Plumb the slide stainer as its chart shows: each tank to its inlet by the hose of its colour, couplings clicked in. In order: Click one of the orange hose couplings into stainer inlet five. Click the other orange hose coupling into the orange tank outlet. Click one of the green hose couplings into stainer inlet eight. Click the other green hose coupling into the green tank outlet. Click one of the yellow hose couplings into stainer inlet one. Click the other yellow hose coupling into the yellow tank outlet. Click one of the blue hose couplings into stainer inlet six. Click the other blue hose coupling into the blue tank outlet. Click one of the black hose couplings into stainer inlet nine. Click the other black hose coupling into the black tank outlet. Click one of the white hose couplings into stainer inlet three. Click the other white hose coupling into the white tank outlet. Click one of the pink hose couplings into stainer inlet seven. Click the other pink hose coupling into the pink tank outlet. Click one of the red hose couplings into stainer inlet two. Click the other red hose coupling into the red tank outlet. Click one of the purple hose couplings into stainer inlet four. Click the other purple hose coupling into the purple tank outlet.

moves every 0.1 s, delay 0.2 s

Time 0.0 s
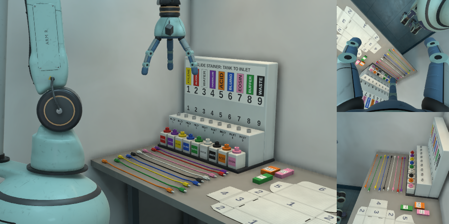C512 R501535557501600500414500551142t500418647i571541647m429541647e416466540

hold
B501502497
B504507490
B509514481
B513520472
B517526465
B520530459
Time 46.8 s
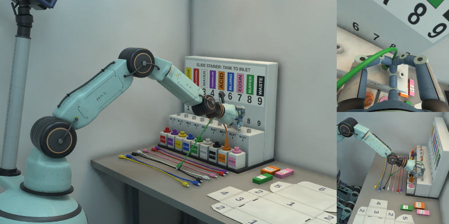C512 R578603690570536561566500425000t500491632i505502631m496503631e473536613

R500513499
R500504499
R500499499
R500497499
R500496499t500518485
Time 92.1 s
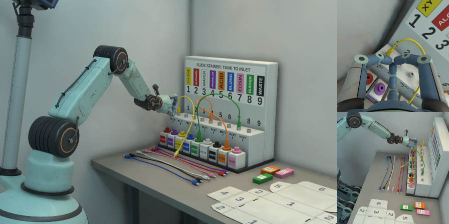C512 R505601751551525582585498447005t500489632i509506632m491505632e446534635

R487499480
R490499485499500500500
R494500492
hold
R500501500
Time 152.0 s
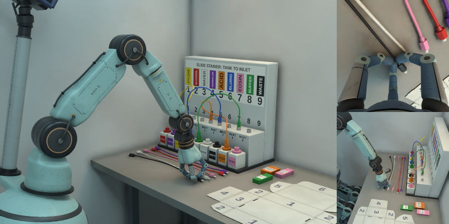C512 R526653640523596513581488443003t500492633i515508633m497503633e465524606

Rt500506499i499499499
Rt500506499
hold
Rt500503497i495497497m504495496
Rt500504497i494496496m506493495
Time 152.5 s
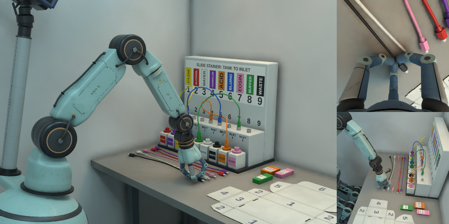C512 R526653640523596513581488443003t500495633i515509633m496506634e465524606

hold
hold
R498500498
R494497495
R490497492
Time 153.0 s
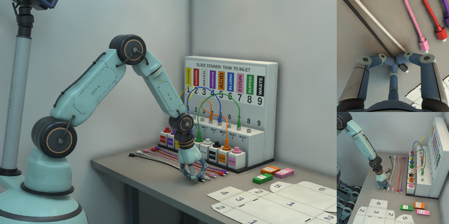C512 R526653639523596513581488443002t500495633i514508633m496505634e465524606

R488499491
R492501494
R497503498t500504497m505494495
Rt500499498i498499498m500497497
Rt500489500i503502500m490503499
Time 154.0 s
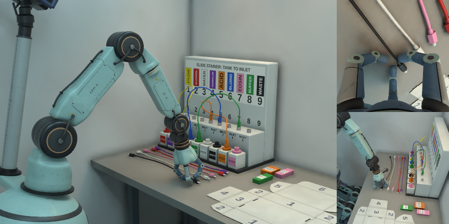C512 R522653636523596513581488443028t500479632i520512633m482511632e463522605

hold
R500500500
R500498500t500495502i497498499m501499500
R500494500t500504498i492495496m509495497
R500490500t500508496i489493493m513492493
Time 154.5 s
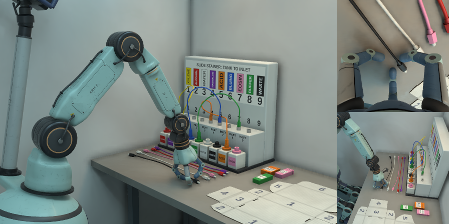C512 R522652636523597513581488443036t500470633i520512632m478513632e463521605

R500493500t500509496m511494494
Rt500501502i506504503m495503503
hold
hold
R501499500499496500500
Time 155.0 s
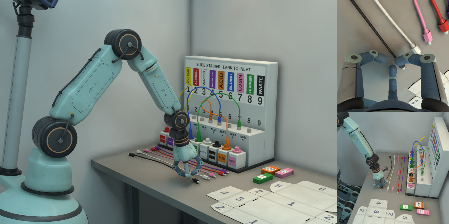C512 R522650636523597513581488443028t500476632i518511631m482510631e462520604

R501498500497491501500
R502497499495486501500
R503495499494481501500
R504494500493475502500
R504494500493472503500
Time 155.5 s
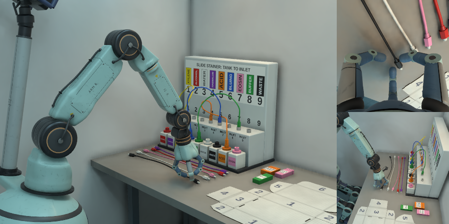C512 R522648636518598510593486467032t500476633i520512632m480512632e462520604

R504495499493471503500
R505495499493470504500
R506497499493470504500
R507500499494471505500
R506502499495474505500
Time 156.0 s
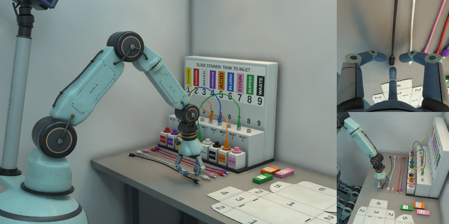C512 R525646635508600504597492523032t500476633i520512632m480512632e465522604

R505503499496478504500
R504502500498484503500
R502502500499490502500
hold
R500500500500499501500
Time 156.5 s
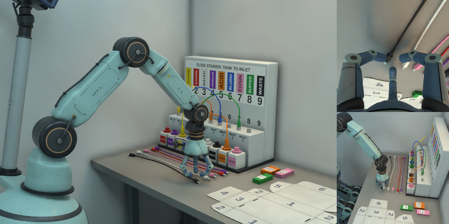C512 R527647635501600501586499552032t500476633i520512632m480512632e469527606

hold
hold
R498504502499500499500
R496509504499499499500
R496513505500498500500
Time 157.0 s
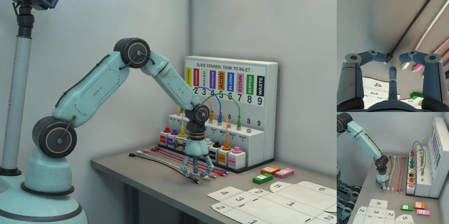C512 R526647635500600500585500553032t500476633i520512632m480512632e469527606

R497514504t500507500i496497500m505497500
R498512503t500502500i500499500m501500500
R499509501t500504498i496497498m504498498
Rt500504500i496498500m504498500
R500502500t500503501
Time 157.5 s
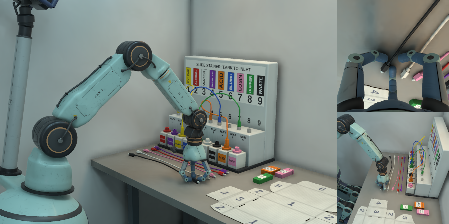C512 R525654637500600500584500554024t500480631i518510631m483510631e471530608

R500502500t500502501
Rt500503501i497498501m503498501
Ri497498501m503498501
Rt500503501i497498501m504498501
Rt500498500i496498500m499500500
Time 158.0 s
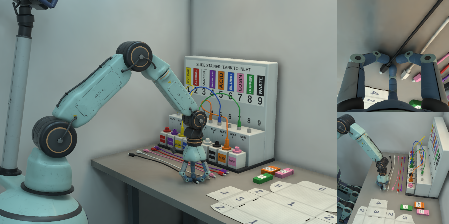C512 R525653637501600500584499554014t500485632i513507632m487508632e471530608

Ri496498500
Ri496498500
Ri496498501
Rt500499501i497498501
Ri497498501
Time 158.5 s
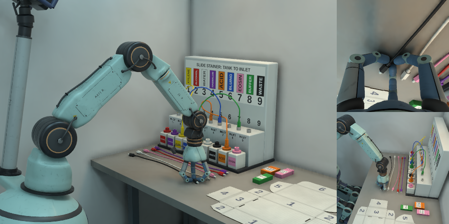C512 R525654637501600500584499554012t500483632i508505632m486508632e471530608

Ri497498501
Ri497498501
Ri496498501
Ri496498501
Ri496498501
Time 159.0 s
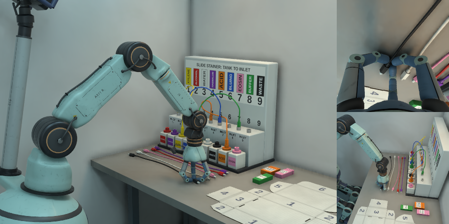C512 R525654637501600500584499554009t500483632i504503632m486508632e471530608

Rt500502499i498499498m502499499
Rt500506497i495497495m507496496
Rt500509496i492495492m510494494
Rm509494494
Ri492494493
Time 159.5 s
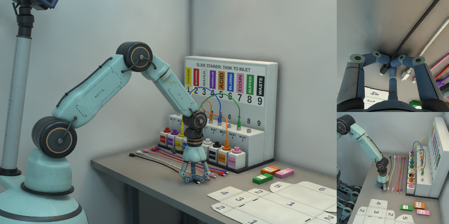C512 R525654637500600500584500554003t500485631i501502631m490507630e471530608

Rt500507497m507495496
hold
hold
R500497500501502498500t500511494i487491488m511492491
R500492499502505495500t500514492i484490484m514491488
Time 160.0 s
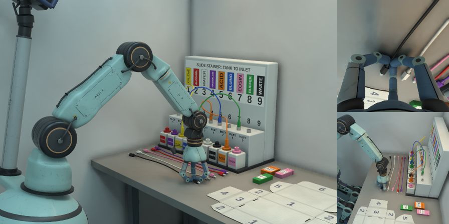C512 R525654637500600500584500554002t500485631i501502631m491506630e471530608

R499483499505509491500t500512493i485491486m512492490
R498475498507512488500t500510495i488492490m509493493
R497466495509516487500
R497461491511520486500m510493492
R496458486513522487500t500510494i487491489
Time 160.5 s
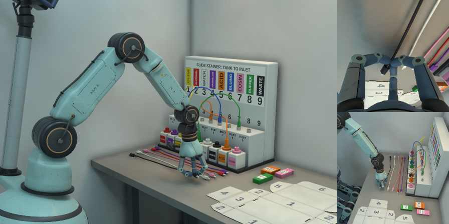C512 R525643636519598508591480536002t500486632i501502632m491507631e461519603

R494457482513523489500t500511493i486491487m511492491
R493457477513524491500t500511494i487491489m510492492
R492457473513524492500t500512493i486490486m512491490
R492456471514524492500t500513491i484489484m514490488
R492455469515524492500t500515490i482488482m515489486
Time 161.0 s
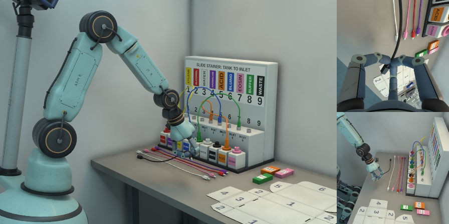C512 R522619626544588518590458487002t500486632i501502632m491507631e439503590

R491454468516524491500
R492454469516522490500
R496453472516520488500
R502454479517518487500
R517470504517512490500
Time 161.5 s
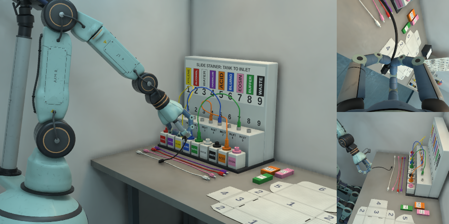C512 R518591609569569519563455436001t500486632i501502632m492506631e410496577

R532488529517506493500
R538503543517502495500
R536509548517500496500
R534511549517499496500
R535512550517499495500
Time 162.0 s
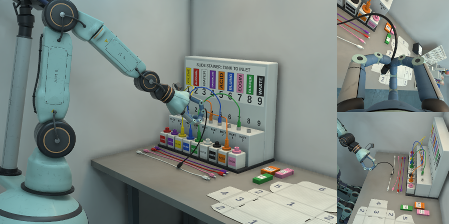C512 R535587626578553532552473419001t500487632i501502632m492506631e422497581

R535513550516498495500
R535514549515497494500
R535513549515497493500
R535513547514497493500
R535511542512497493500
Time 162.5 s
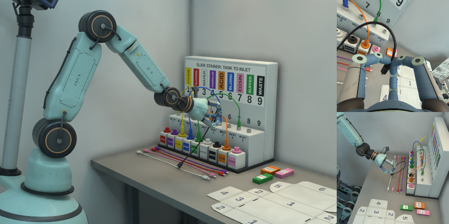C512 R555593653581533548553492415001t500487632i501502632m492506631e448508595

R535509535510497492500m515490486
R533507529508498492500
R532506524507498493500
R528505520505498494500
R525505517503499495500
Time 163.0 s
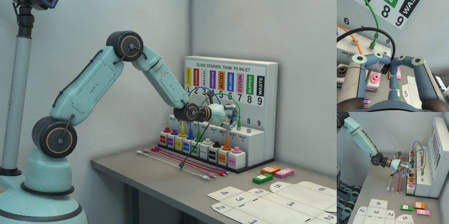C512 R571595669582516554555499417001t500487632i501502632m492506631e466524606

R521504515502500497500
R519503514
R519502513t500513491i483489484m513491488
R517502512t500511493i486491488m510493491
R513502509
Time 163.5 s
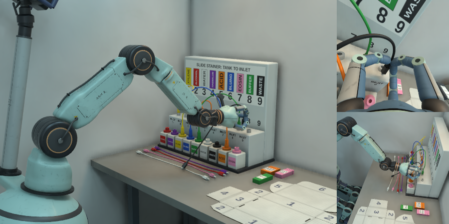C512 R583597677583510555556499417001t500487632i501502632m492506631e474535610

R509501506
R505500503
hold
hold
hold
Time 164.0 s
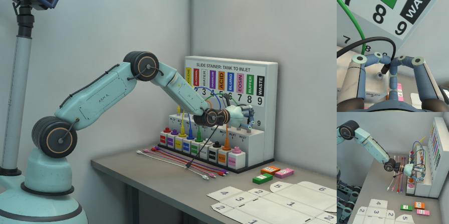C512 R588597680583510555556499417001t500486632i501502632m492506631e476538611

R499503500500500502500t500512492i484490485m512491489
R500506500501500504500t500514491i483489483m514490487
R501506501501500504500
R502506501
R502505501t500514490i482489482
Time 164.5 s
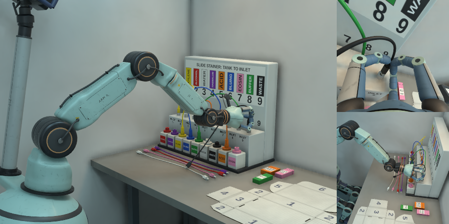C512 R588599680582514555556502417001t500487632i501502632m492506631e476539612

R502505500
R500506500
R499508500
Rt500516489i480488480m517489484
R500506500t500518487i478487476m518487481
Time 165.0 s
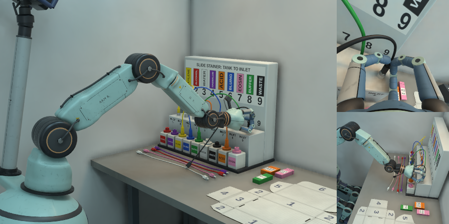C512 R588601680582513555556502417001t500487632i501502632m492507631e477541612

Rt500519485i477486473m520486478
hold
R499505499499500501500i477486474m520486479
R498505499496500505500
R498507499493500510500t500518486
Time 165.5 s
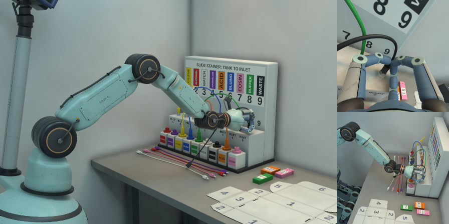C512 R588602680582515555556502417000t500488632i501501631m493506631e477541612

R498510499492500512500
R498514499491500512500
R499519499492500510500t500518487
R500524499494501508500
R500522499496501505500i477488476m520488480
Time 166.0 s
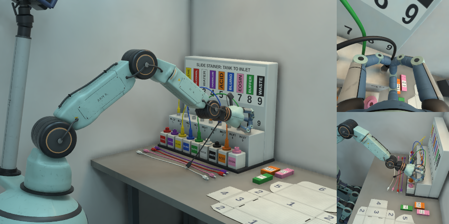C512 R587604680578534553555502417000t500489631i501499631m493505630e475537611

R500522499497500504500
Ri477488475m519488479
hold
R500521499
R500513499
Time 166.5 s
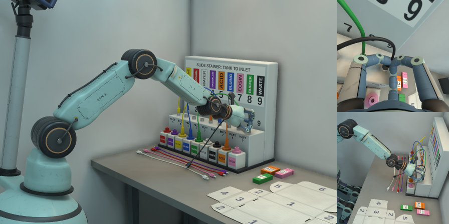C512 R588604679577537552555503417000t500489631i501499631m494504631e475537611

R500504499
R500499499
R500496500
R500496500t500518486
Ri477488475m519488479
